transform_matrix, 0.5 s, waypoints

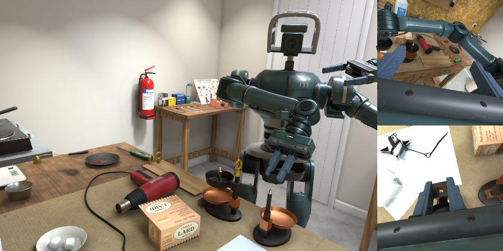R 651 -35 1098, 61 -35 -71, -50 -86 0, 23. L 303 140 1342, 40 -89 -21, -86 -44 27, 110. Base. Camera 1361 -77 1394, -93 -26 -25, -28 96 5
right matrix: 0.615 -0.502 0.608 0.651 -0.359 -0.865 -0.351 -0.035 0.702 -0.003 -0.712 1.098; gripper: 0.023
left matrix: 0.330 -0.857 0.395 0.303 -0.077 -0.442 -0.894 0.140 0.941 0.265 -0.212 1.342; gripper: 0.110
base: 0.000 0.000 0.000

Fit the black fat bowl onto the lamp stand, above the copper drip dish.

right matrix: 0.614 -0.502 0.609 0.665 -0.359 -0.865 -0.351 -0.044 0.703 -0.004 -0.711 1.074; gripper: 0.000
left matrix: 0.330 -0.857 0.395 0.303 -0.077 -0.442 -0.894 0.140 0.941 0.265 -0.211 1.342
